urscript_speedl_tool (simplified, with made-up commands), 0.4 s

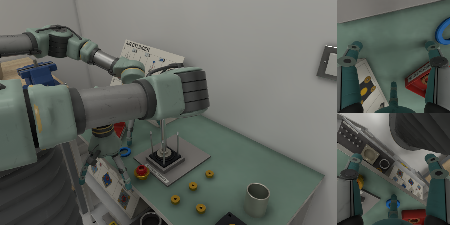R -196 543 566, -1 100 -7, -78 3 62, 142, tips 0 -82 147, 71 41 147, -71 41 146. L -121 541 803, 3 100 5, -47 6 -88, 142, tips 0 82 147, 71 -41 146, -71 -41 147. Base. Camera 566, -1 50 86, 100 3 0

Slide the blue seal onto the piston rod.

right: speedl(in_tool([0.002, 0.003, 0.009, 0.00, 0.00, 0.00]), a=5)
right: rq_move(0)
right: set_thumb([0.000, 0.000, 0.000])
right: set_index([0.000, 0.000, 0.000])
right: set_middle([0.000, 0.000, 0.000])
left: speedl(in_tool([-0.002, 0.000, 0.010, 0.00, 0.00, 0.00]), a=5)
left: rq_move(0)
left: set_thumb([0.000, 0.000, 0.000])
left: set_index([0.000, 0.000, 0.000])
left: set_middle([0.000, 0.000, 0.000])
set_base([0.000, 0.000, 0.000])
